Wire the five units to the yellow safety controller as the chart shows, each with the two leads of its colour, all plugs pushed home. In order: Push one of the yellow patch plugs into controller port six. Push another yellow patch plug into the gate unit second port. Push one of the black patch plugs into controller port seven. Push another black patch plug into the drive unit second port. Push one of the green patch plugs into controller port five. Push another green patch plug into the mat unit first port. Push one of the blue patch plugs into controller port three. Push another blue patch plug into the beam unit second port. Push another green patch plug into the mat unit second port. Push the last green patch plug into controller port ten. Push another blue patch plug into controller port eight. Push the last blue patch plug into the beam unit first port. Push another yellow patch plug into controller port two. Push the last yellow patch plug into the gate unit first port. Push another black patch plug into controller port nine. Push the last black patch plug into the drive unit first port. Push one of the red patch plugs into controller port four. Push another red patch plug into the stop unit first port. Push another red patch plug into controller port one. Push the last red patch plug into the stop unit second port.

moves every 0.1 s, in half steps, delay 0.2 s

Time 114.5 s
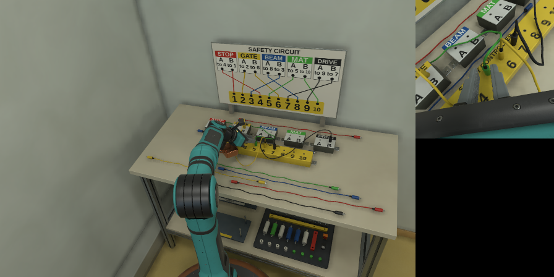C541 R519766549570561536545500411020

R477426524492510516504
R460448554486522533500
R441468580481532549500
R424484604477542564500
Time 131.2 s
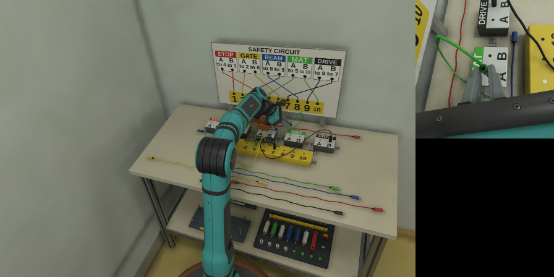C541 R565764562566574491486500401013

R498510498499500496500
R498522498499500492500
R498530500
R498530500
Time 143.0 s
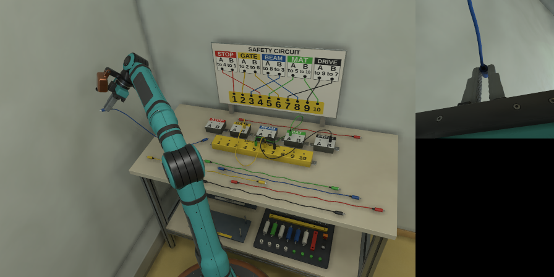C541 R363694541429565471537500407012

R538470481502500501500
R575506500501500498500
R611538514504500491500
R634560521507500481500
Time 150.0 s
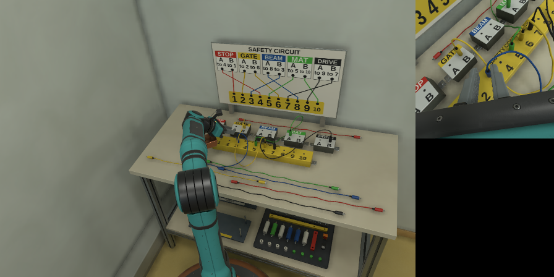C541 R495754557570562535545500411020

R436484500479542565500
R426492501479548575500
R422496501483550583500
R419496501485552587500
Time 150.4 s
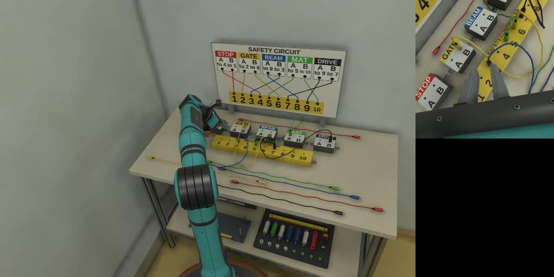C541 R489748557559578520532501405020

R420496501493552588500
R419496502499552589500
R420496502506552588500
R420498502512552590500
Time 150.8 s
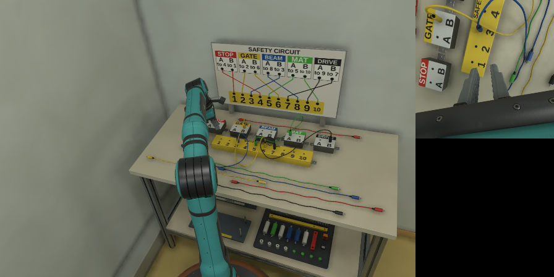C541 R477748557522597502505501400020

R420500501518552589500
R421504501524552587500
R424520501530552583500
R433538500533550580500
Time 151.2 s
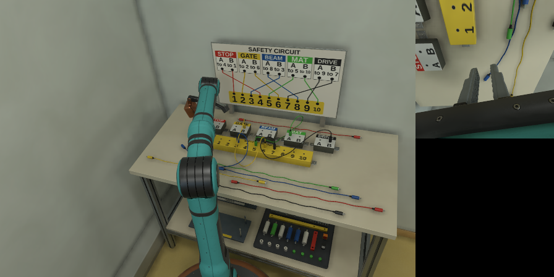C541 R464748558477597506477501403020

R449564500532546567500
R467580500529538553500
R483586498521528534500
R495578496512516521500
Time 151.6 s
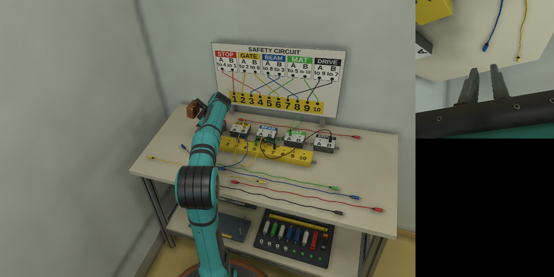C541 R454751558447580527456501410020

R501560497507508510500
R501538497
hold
R500506497
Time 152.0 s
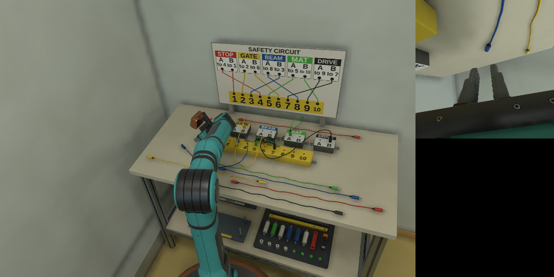C541 R451765558437565543443500418020

hold
hold
hold
R493500497500506500500
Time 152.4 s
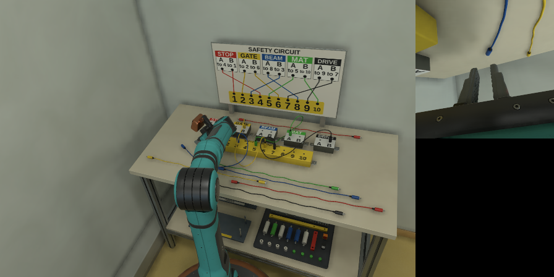C541 R451767558437564544443500418020

R483504497500512500500
R458512500500528500500
R438524503500542500500
R420538515500548500500
R416548526502548499500
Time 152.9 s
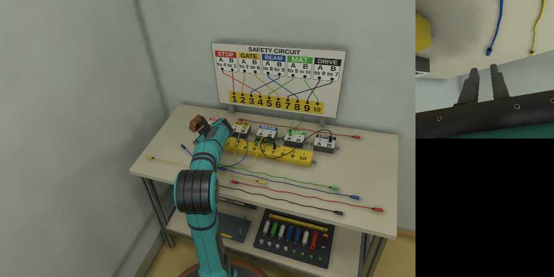C541 R448769558441564549436500423020

R424556540503534500500
R435562550502522501500
R449558552
R460550547500504500500
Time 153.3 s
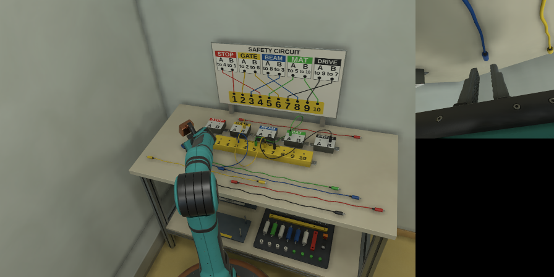C541 R437775562453565560421500438020

R473534534
R485520521
hold
R496502502
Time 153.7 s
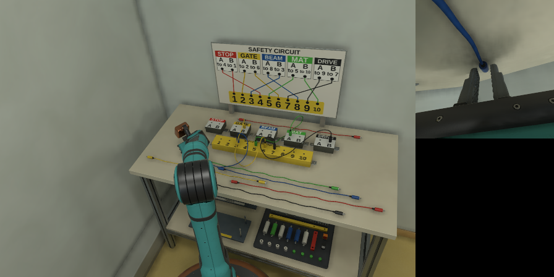C541 R429784570455565562419500442020

hold
hold
R501498498
hold
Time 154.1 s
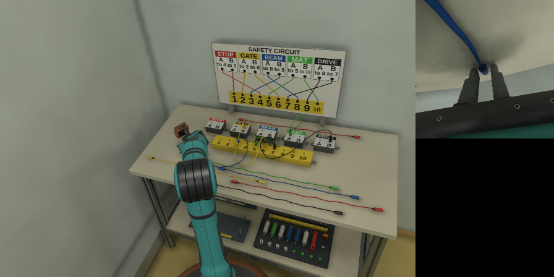C541 R429785571455564562419500442020

R501498498500500500480
hold
hold
hold
hold
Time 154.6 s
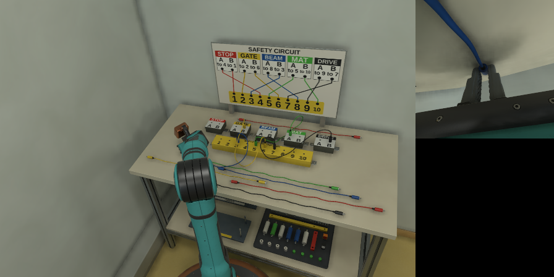C541 R429785571455565562419500442013

R504494495
R506490492
R513478482
R518466471
R524450463
R528438458
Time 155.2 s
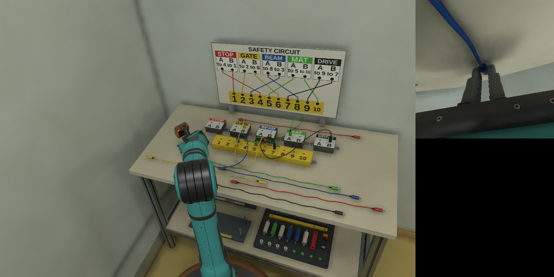C541 R429784570455565562419500442013

R526426464
R521418471
R513410482
R510402490
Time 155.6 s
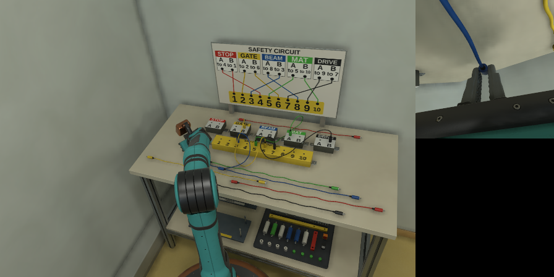C541 R433775564455564562419500442013

R517398497497500498500
R532398501490500493500
R564406504481498486500
R599420507469498478500
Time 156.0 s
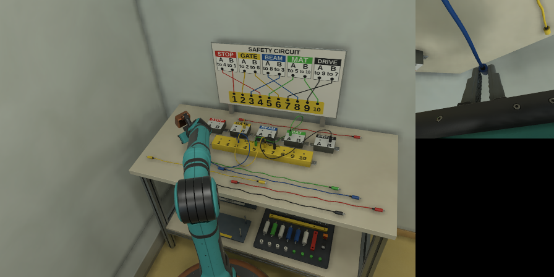C541 R435760563455565561419500442013

R633444510459496468500
R658464512451496462500
R672482513447496458500
R678492514444496458500
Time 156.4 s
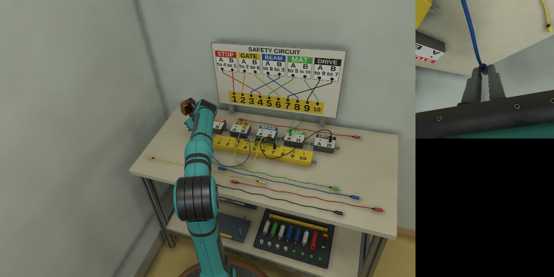C541 R450749564463578550420500440013

R679496514444496457500
R678498512443496456500
R678498513445496454500
R678498511445496454500
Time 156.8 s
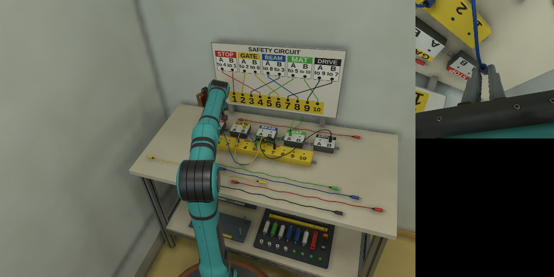C541 R476747567481595524421500438013

R676500513445496453500
R678500513447496454500
R675502514447496454500
R673504513446496455500
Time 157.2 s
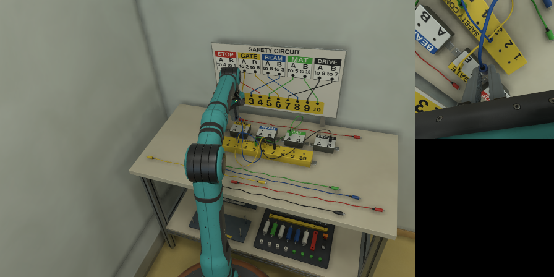C541 R500747568501600499423500437013

R664516512446494455500
R650530511448494456500
R618552509454494461500
R584566506463496466500
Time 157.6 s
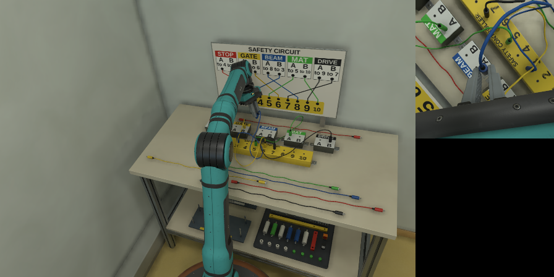C541 R529749571526592469424500435013

R547572504474496478500
R523570501485498487500
R508554499492498493500
R501534499
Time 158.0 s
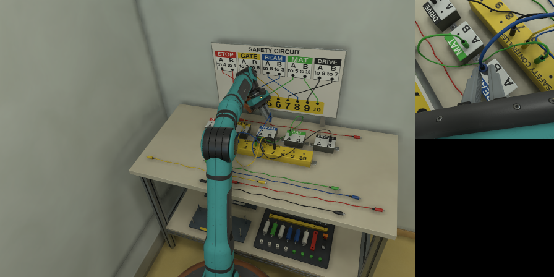C541 R543758572541578453425500434013

R499516499
hold
hold
hold
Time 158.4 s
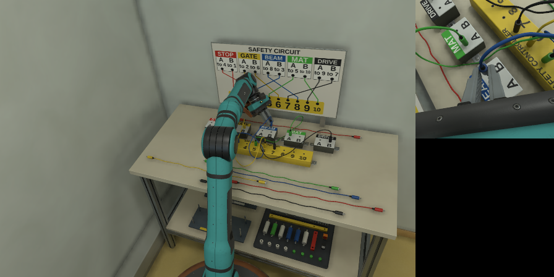C541 R543764572543576452425500433013

hold
R500516497
R501532496
R503540497
R501538499
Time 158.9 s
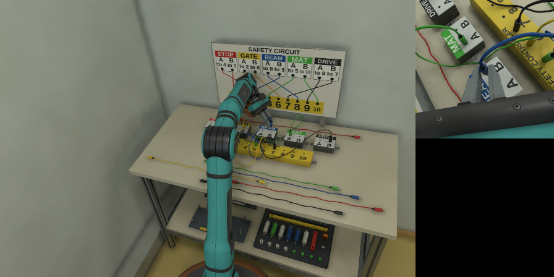C541 R543765572543577452425500433013

R501528499
R500522497
R500518497
R499514499
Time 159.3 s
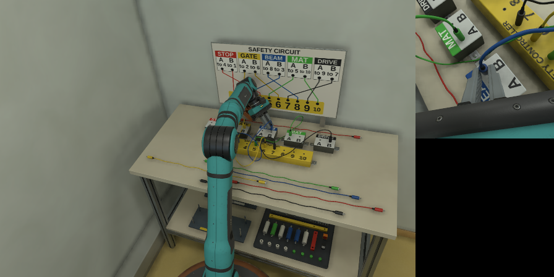C541 R543771572543576452425500433013

hold
hold
hold
hold
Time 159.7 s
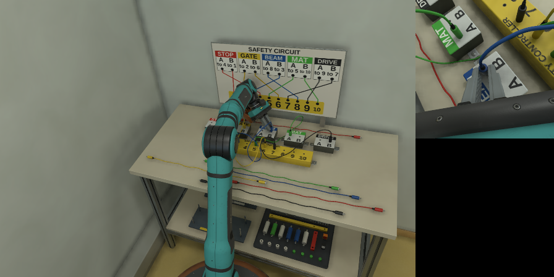C541 R543773572543576452425500433013

R501510499
R501516499
R501522499
R501524499
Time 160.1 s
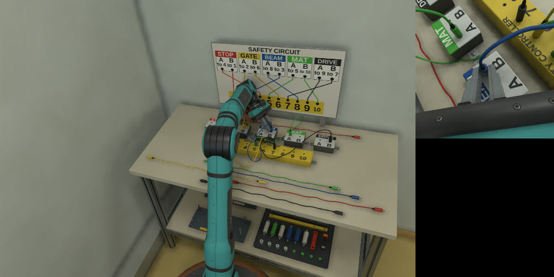C541 R543773572543576452425500433013

hold
hold
hold
R500506497
R500498497503500503510
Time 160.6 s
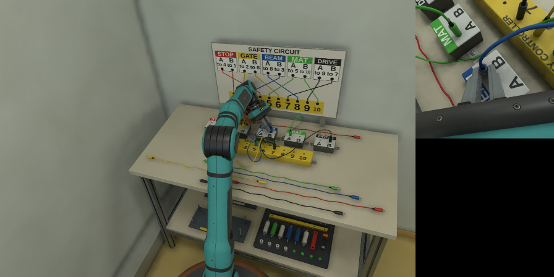C541 R543775572544575451425500433013

R500496497503500503507
R500492497503500503500
hold
hold
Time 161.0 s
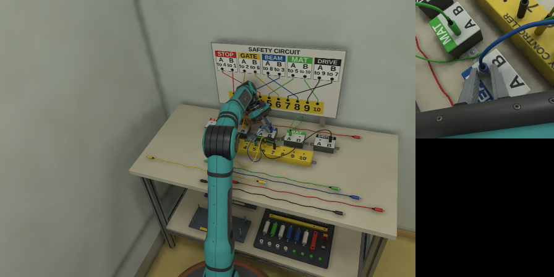C541 R543775572543576451425500433020

R500492500
R499486501
R493470505
R489452509503500503500
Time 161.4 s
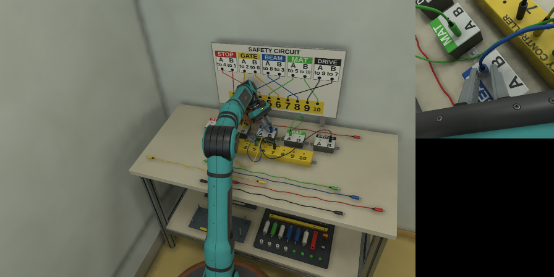C541 R543774572543577452425500433020

R485434514509500508500
R484420515518500516500
R488410513533500529500
R489406506548500543500
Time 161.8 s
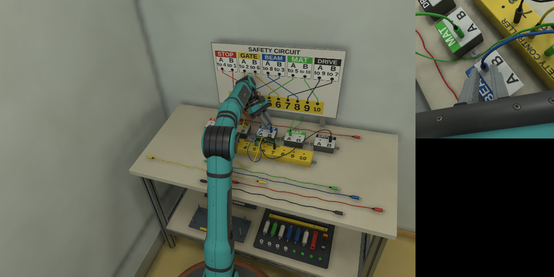C541 R542769574542578453425500433020

R486410495561498555500
R474420484569496561500
R444438466572490567500
R415458447574486570500
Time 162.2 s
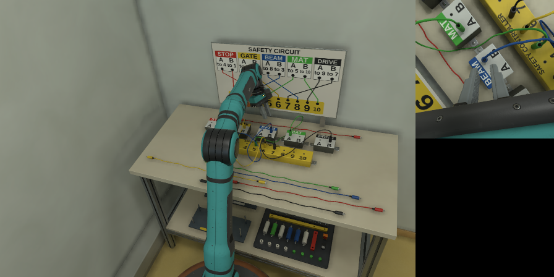C541 R539754575522594474426499433020

R384476427573482574500
R363486414571480576500
R352492407568478576500
R346496405563476575500
